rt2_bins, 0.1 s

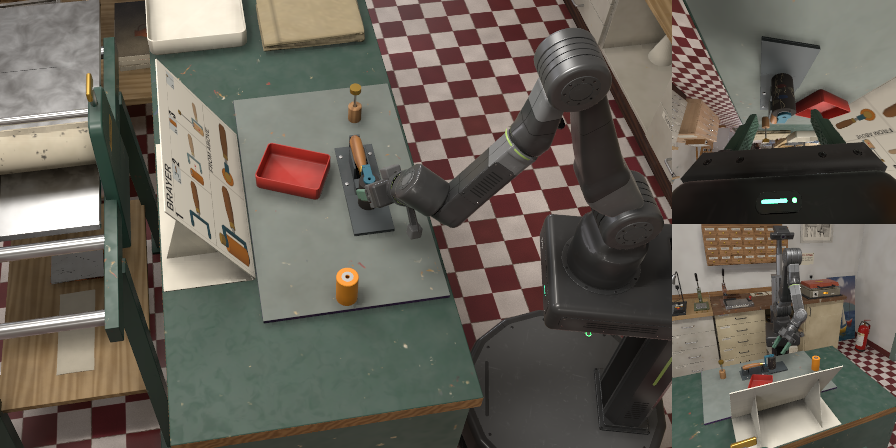R 544 -64 127, 35 -59 -73, 86 51 0, 76. Base. Camera 534 1076 1492, 5 -60 -80, -99 -10 1

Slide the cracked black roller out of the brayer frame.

0 129 126 126 128 128 128 98 128 128 128
